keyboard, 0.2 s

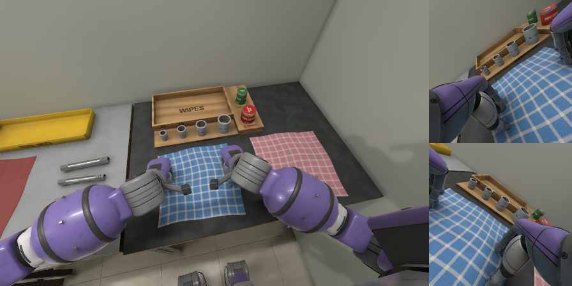R 43 542 261, -1 100 1, -20 -1 98, 44, tips 15 -6 125, 20 53 125, 4 54 125, -12 55 122. L -146 541 218, 1 100 -1, 20 -1 -98, 20, tips 13 -20 127, 21 -56 126, 4 -54 125, -13 -55 121. Base. Head -11 56. Camera 557, 0 83 56, 100 0 0

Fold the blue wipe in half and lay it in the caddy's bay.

L> x20 thumb 0 -9 -6
